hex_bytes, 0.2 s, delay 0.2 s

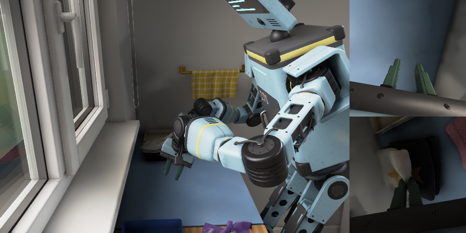R -20 571 1462, -68 73 -2, 73 68 2, 7. L -23 524 1011, -26 93 27, -90 -33 27, 30. Base. Camera 1416, -1 30 95, 100 3 0

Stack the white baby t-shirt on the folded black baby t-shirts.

80884B80E7F07F9805EF9800800800800800800B96800800800
